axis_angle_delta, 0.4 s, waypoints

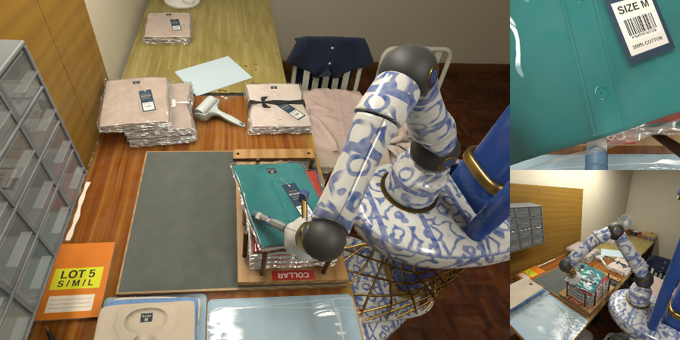R 426 143 141, -3 -51 -86, -84 48 -26, 139, tips 0 -112 126, 98 55 127, -6 5 145. Base. Camera 609 550 856, -12 -66 -74, -99 11 5

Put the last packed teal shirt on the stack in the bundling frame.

position: 0.1 1.6 -0.8; rotation: 1.00 -0.06 0.00 14.3; gripper: 12.6; thumb: 0.0 0.6 0.5; index: -0.1 -0.1 0.1; middle: 0.1 0.0 0.0
